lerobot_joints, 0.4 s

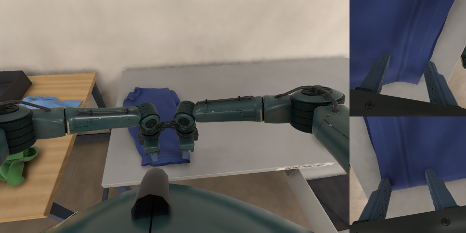R joints 69 22 -102 86 71 -70 -21, 440 -77 222, 0 -1 -100, 100 0 0, 50. L joints 70 16 -104 82 73 -69 -19, 440 37 223, -1 -1 -100, -100 0 1, 50. Torso joints 501. Base. Head -6 49. Camera 107 -8 801, 66 -7 -75, -10 -100 0
{"right_j1.pos": 69.1, "right_j2.pos": 22.3, "right_j3.pos": -102.3, "right_j4.pos": 85.7, "right_j5.pos": 71.0, "right_j6.pos": -69.6, "right_j7.pos": -21.2, "right_grip.pos": 45, "left_j1.pos": 70.0, "left_j2.pos": 16.2, "left_j3.pos": -103.5, "left_j4.pos": 81.6, "left_j5.pos": 73.3, "left_j6.pos": -68.6, "left_j7.pos": -19.2, "left_grip.pos": 45, "t1.pos": 501.1, "forward.pos": 0.0, "left.pos": 0.0, "turn_left.pos": 0.0, "pan.pos": -5.7, "tilt.pos": 48.6}

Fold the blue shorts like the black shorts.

{"right_j1.pos": 67.5, "right_j2.pos": 21.4, "right_j3.pos": -102.7, "right_j4.pos": 82.8, "right_j5.pos": 70.3, "right_j6.pos": -68.0, "right_j7.pos": -22.5, "right_grip.pos": 45, "left_j1.pos": 69.1, "left_j2.pos": 15.8, "left_j3.pos": -105.3, "left_j4.pos": 79.6, "left_j5.pos": 72.7, "left_j6.pos": -65.9, "left_j7.pos": -19.8, "left_grip.pos": 45, "t1.pos": 501.7, "forward.pos": 0.0, "left.pos": 0.0, "turn_left.pos": 0.0, "pan.pos": -5.6, "tilt.pos": 48.6}
